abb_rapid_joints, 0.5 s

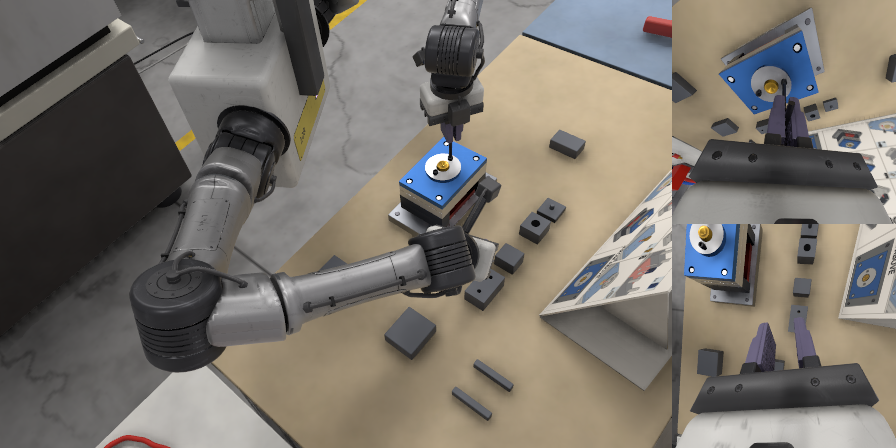R joints -21 114 18 119 143 -48 122, 430 -304 179, 16 63 -76, 97 -24 0, 26. L joints 116 9 -97 108 114 -80 32, 373 -62 185, -1 0 -100, 90 44 0, 4. Torso joints 243. Base. Camera 459 -827 967, -25 55 -80, 96 22 -15
T_ROB_R: MoveAbsJ [-20.7,114.3,18.2,119.4,142.6,-47.9,122.1], vmax, fine, tool0;
T_ROB_R: g_MoveTo 26.3;
T_ROB_L: MoveAbsJ [116.1,9.0,-96.8,108.4,114.3,-80.1,32.0], vmax, fine, tool0;
T_ROB_L: g_MoveTo 4.1;
Set_torso [243.0];
Set_base [0.0,0.0,0.0];

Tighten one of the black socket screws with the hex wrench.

T_ROB_R: MoveAbsJ [-20.8,114.4,18.2,119.4,142.7,-47.9,122.1], vmax, fine, tool0;
T_ROB_L: MoveAbsJ [109.0,9.3,-89.8,108.8,108.8,-87.7,-29.7], vmax, fine, tool0;
T_ROB_L: g_MoveTo 0.0;
Set_base [0.0,0.1,0.0];
